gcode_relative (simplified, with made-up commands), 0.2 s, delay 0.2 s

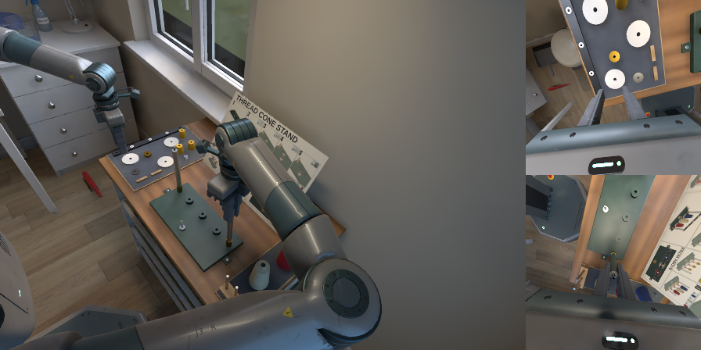R 552 -79 176, 0 0 -100, 97 23 0, 15. L 453 436 81, 0 0 -100, -8 -100 0, 43. Base. Camera 269 -418 798, 52 46 -72, 75 -64 13

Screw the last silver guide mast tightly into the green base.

T1 G91 G1 X0.0 Y0.0 Z0.0 A0.0 B0.0 C17.6 S25.2
